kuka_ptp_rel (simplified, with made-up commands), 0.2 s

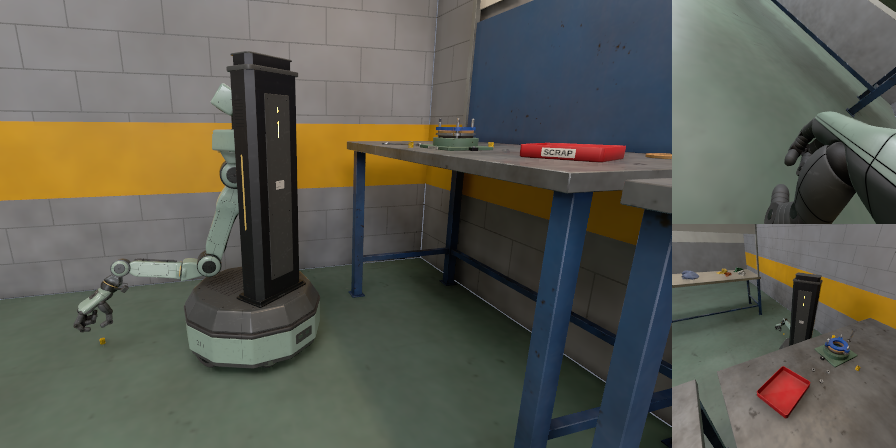R joints -52 13 86 14 -65 -23, 386 494 141, -1 0 -100, 29 96 0, 17, tips 22 31 129, 23 81 130, 8 53 89, -13 48 79. Torso joints 26. Base. Camera -1172 1049 942, 55 -79 -26, -82 -57 1

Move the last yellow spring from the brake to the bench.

PTP_REL {A1 2.99, A2 0.02, A3 -2.21, A4 -1.46, A5 2.77, A6 2.50}
